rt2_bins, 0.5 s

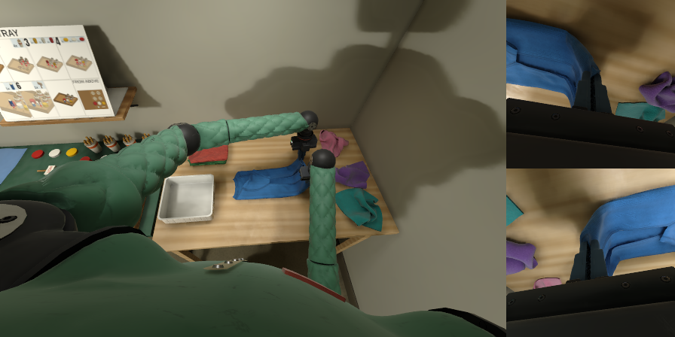R 625 -127 897, 18 3 -98, -33 94 -3, 3. L 748 -82 898, -16 -9 -98, 34 -94 3, 3. Base. Camera 133 16 1678, 53 13 -84, 23 -97 0

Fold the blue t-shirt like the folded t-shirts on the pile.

0 120 155 143 120 126 127 255 119 154 143 120 126 128 255 128 128 128
